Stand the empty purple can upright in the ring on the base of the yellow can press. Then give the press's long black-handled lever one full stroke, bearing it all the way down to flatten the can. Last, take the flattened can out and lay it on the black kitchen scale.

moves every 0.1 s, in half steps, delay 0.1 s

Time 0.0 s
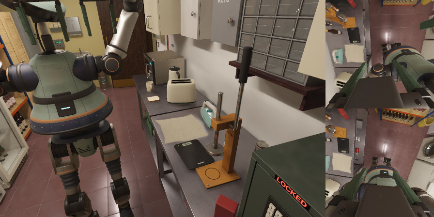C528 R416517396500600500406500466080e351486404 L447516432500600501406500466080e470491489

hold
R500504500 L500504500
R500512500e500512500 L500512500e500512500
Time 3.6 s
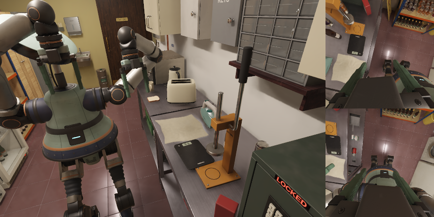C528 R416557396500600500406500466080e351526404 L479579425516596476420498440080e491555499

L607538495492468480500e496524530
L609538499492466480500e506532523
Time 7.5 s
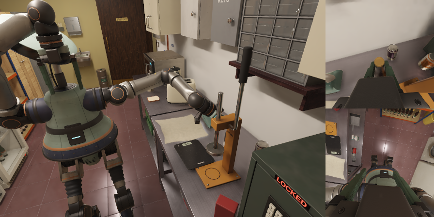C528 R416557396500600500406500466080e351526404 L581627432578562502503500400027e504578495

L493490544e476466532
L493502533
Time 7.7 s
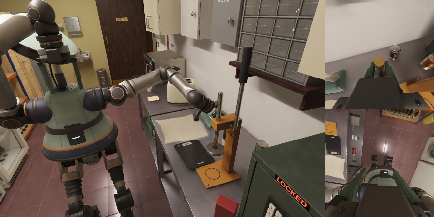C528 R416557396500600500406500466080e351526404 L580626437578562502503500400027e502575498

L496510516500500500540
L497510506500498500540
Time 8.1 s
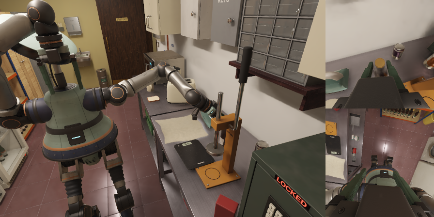C528 R416557396500600500406500466080e351526404 L580627439579562503503500400048e501573499

L500502500500500500532
hold
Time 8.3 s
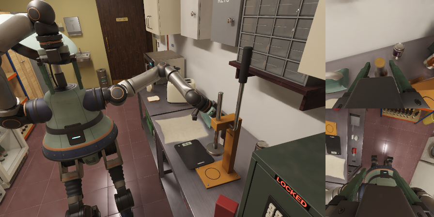C528 R416557396500600500406500466080e351526404 L580627439579562502503500400066e501573499

hold
hold
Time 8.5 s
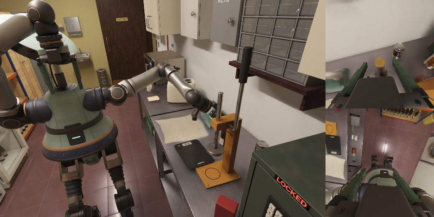C528 R416557396500600500406500466080e351526404 L580627439579562503503500400080e501573499

hold
hold
L484482499
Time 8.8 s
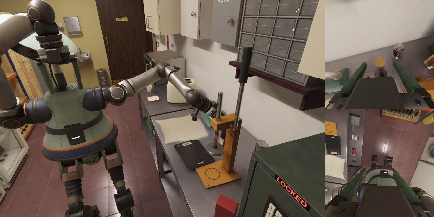C528 R416557396500600500406500466080e351526404 L580627439579562503503500400080e501573499

L470464499500502500500
L479450501501504501500
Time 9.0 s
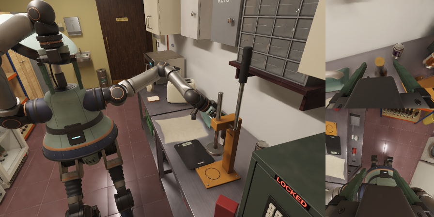C528 R416557396500600500406500466080e351526404 L576624439579562502503500400080e499571501

L501450499503506503500
L541460493501510504500
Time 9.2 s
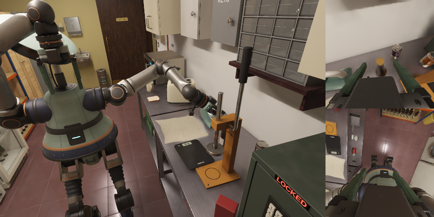C528 R416557396500600500406500466080e351526404 L576618439578563501501501400080e498570501

L575480485500516506500
L582504466499520507500
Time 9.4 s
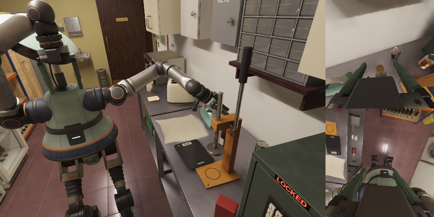C528 R416557396500600500406500466080e351526404 L584616437576565497495501400080e500572499

L576524449499522507500
L564536437500520508500
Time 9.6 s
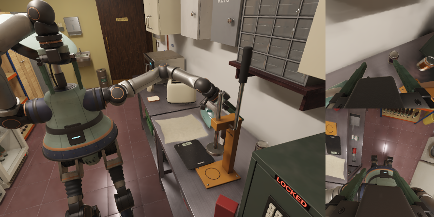C528 R416557396500600500406500466080e351526404 L592618432573567490487500401080e504578495

L557544432501516507500
L541556436501510507500e529622407
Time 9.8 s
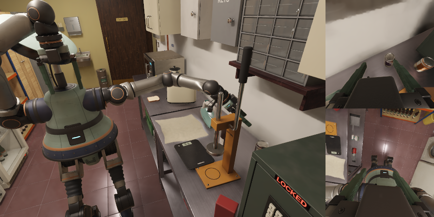C528 R416557396500600500406500466080e351526404 L598622425570570486481499402080e509592486

L527560439503506506500e513586411
L514548449
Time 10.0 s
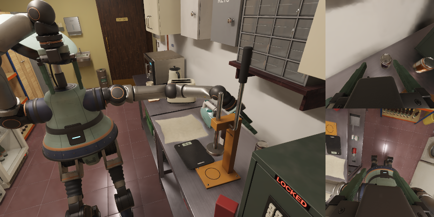C528 R416557396500600500406500466080e351526404 L601629418567572484478499402080e511602476

L506536466501502499500
L501518487
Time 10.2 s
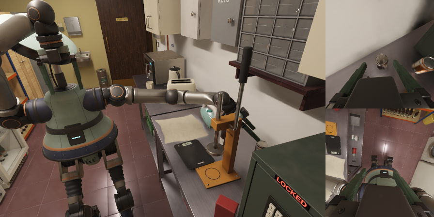C528 R416557396500600500406500466080e351526404 L602633414567572484477500403080e511604472

L500506497
hold
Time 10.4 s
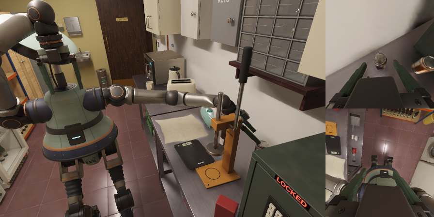C528 R416557396500600500406500466080e351526404 L602634414568572484477500403080e511605472

hold
L510520496
L520538492500500500497
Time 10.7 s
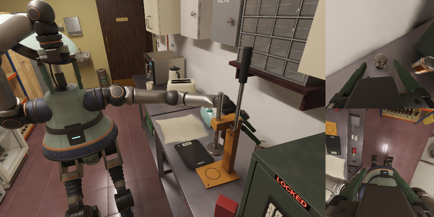C528 R416557396500600500406500466080e351526404 L602634414568572484477500403080e511605471

L525550489
L527552490500500500497
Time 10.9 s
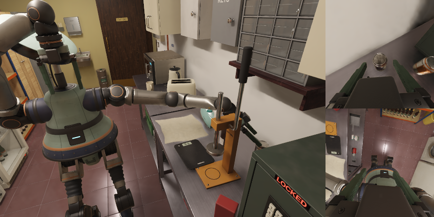C528 R416557396500600500406500466080e351526404 L605639413567572484477500403077e511607467

L525548492
L524542493499498499497
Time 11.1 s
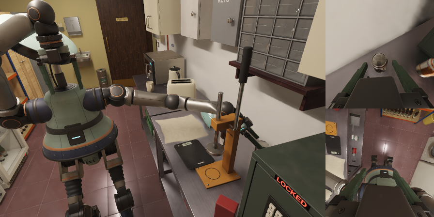C528 R416557396500600500406500466080e351526404 L608645412567572484477500403074e510609463

L521536493
L518530496500500500497
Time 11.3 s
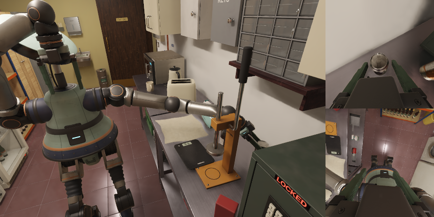C528 R416557396500600500406500466080e351526404 L610650411567572484477500403071e510610458

L510516499
L503504500500500500497
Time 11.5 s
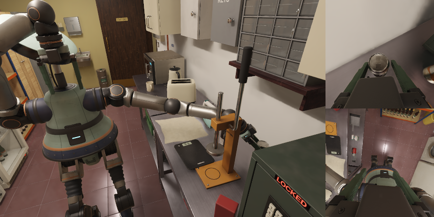C528 R416557396500600500406500466080e351526404 L612652411567572484477500403068e509610455

hold
L500500500500500500497
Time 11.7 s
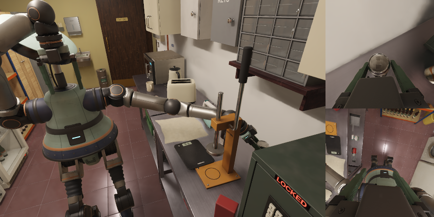C528 R416557396500600500406500466080e351526404 L612652411567572484477500403065e509610455

hold
L500500500500500500497
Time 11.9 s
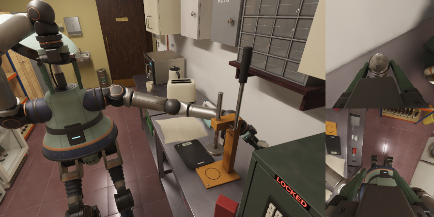C528 R416557396500600500406500466080e351526404 L612653411567572484477500403062e509610455

hold
L500500500500500500497
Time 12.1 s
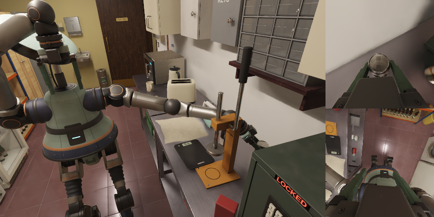C528 R416557396500600500406500466080e351526404 L612653411567572484477500403059e509610455

L500500500
L500500500500500500497
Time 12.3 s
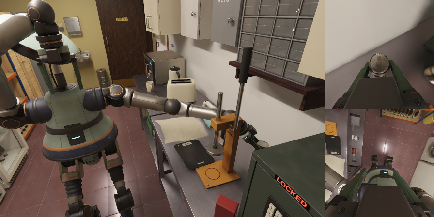C528 R416557396500600500406500466080e351526404 L612653411567572484477500403057e509610455

hold
L500498500
L497478500
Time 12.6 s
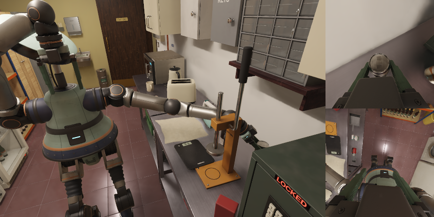C528 R416557396500600500406500466080e351526404 L612652411567572484477500403056e509610455

L492452503
L479430510500502500500
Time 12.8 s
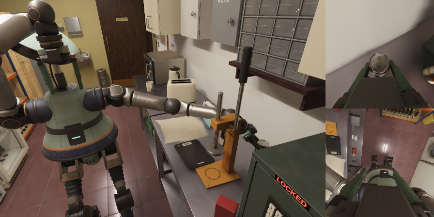C528 R416557396500600500406500466080e351526404 L611647411567572484477500403056e510609458

L462420515499504501500
L449416520499504501500
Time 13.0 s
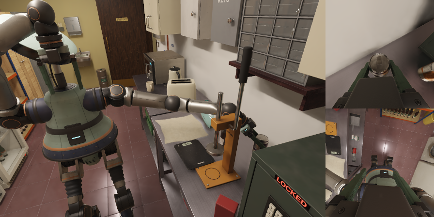C528 R416557396500600500406500466080e351526404 L608639413567572483476500403056e511606465

L441420520499504501500
L433422521499504501500
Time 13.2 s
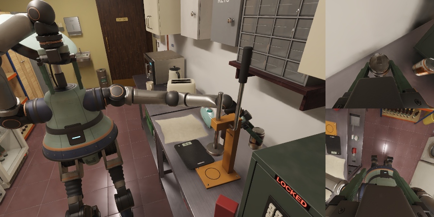C528 R416557396500600500406500466080e351526404 L601630415567572482475499403056e511602474

L429428520499504501500
L422436518500504503500
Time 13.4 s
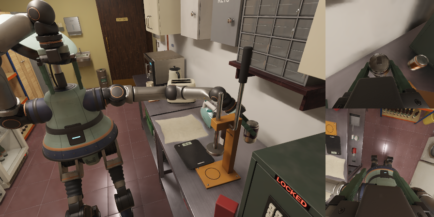C528 R416557396500600500406500466080e351526404 L594622417567572481474499404056e510596482

L414446515500504503500
L407466511
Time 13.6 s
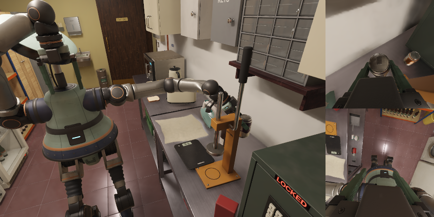C528 R416557396500600500406500466080e351526404 L585616418566572480472499404056e508587490

L400484510
L401506505500498503500
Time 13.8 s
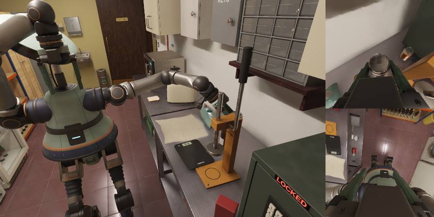C528 R416557396500600500406500466080e351526404 L574614419566572480472499404056e504578496

L401520500501498501500e480474528
L401530494501498501500
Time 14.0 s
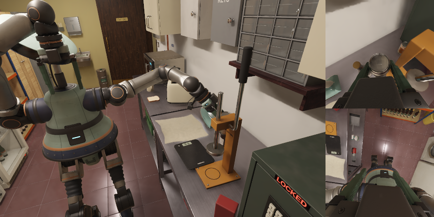C528 R416557396500600500406500466080e351526404 L564616419566572481473499404056e501575499

L405532490
L408536484
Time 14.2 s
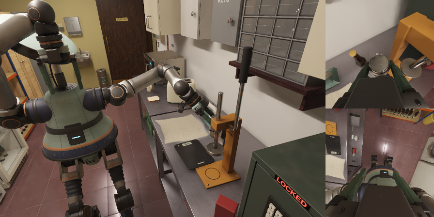C528 R416557396500600500406500466080e351526404 L553619418567572481474499404056e500574500

L414540479501500501500
L429534477
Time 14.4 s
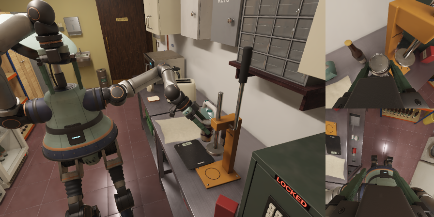C528 R416557396500600500406500466080e351526404 L544623416567572482474500403056e502575498

L451526481
L473514490
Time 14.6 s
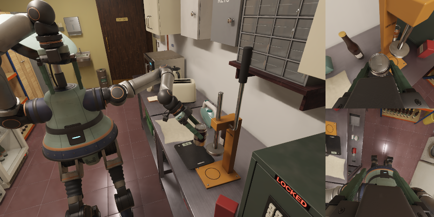C528 R416557396500600500406500466080e351526404 L538626414567572482474500403056e504578496

hold
L499500499
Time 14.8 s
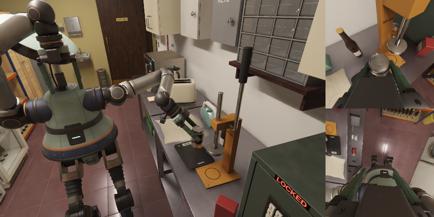C528 R416557396500600500406500466080e351526404 L537627413567572482474500403056e504578495

hold
L500502497
L490514487
